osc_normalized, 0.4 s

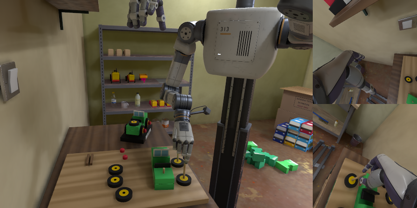R 388 -63 925, 9 4 -100, 83 55 9, 7, tips 15 32 124, 16 62 125, 7 45 63, -9 41 57, -22 41 52. L 620 -81 1386, 0 0 -100, -100 0 0, 96, tips 15 12 123, 21 -106 124, 4 -106 125, -13 -107 122, -28 -104 102. Base. Camera 1033 210 1351, -80 -51 -30, -55 84 3

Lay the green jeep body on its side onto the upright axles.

[0.115, -0.103, -0.001, -0.214, 0.015, 0.018, 0.42, -0.001, -0.100, 0.000, -0.005, 0.096, 0.000, -0.006, -0.002, 0.050, -0.005, 0.004, 0.024, 0.000, -0.003, 0.023, 0.000, 0.000, 0.000, 0.000, 0.000, 0.000, -1.00, 0.000, 0.000, 0.000, 0.000, 0.000, 0.000, 0.000, 0.000, 0.000, 0.000, 0.000, 0.000, 0.000, 0.000, 0.000, 0.000, 0.000, 0.000]
